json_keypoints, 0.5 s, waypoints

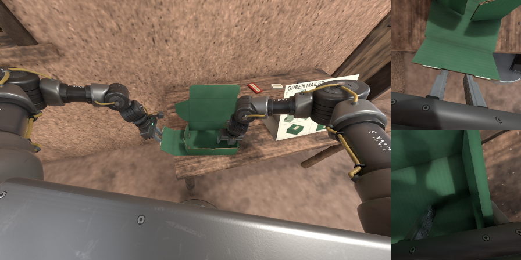R 511 -107 16, 19 4 -98, 15 -99 -1, 79. L 461 248 57, 5 -33 -94, -99 -16 1, 30. Base. Head 8 55. Camera 117 11 650, 57 8 -82, 14 -99 0
{"right": {"points": [488.5, -112.1, 133.5, 503.6, -58.3, 16.3, 518.2, -156.3, 15.1]}, "left": {"points": [455.0, 287.5, 170.1, 436.1, 243.9, 57.2, 485.0, 251.8, 56.8]}, "base": [0.0, 0.0, 0.000], "head": [0.141, 0.959]}

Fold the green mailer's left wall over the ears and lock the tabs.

{"right": {"points": [488.6, -107.5, 121.3, 503.7, -55.9, 2.9, 518.3, -155.0, 3.9]}, "left": {"points": [456.6, 289.2, 117.9, 443.9, 209.1, 26.0, 492.8, 217.1, 25.6]}, "base": [0.0, 0.0, -0.001], "head": [0.138, 0.958]}
